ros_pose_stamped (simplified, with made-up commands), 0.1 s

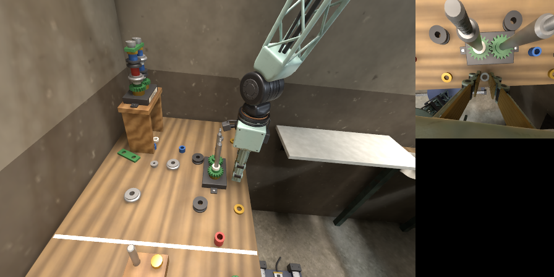R 655 116 41, 1 0 -100, 77 -63 0, 26. Base. Camera 301 462 566, 68 -39 -62, -44 -89 8
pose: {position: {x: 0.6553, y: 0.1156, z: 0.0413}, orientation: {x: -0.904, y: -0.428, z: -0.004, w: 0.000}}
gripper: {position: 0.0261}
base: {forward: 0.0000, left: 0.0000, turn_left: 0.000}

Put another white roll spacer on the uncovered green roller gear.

pose: {position: {x: 0.6591, y: 0.1179, z: 0.0813}, orientation: {x: -0.923, y: -0.384, z: 0.000, w: 0.002}}
gripper: {position: 0.0141}
base: {forward: -0.0001, left: 0.0001, turn_left: 0.000}
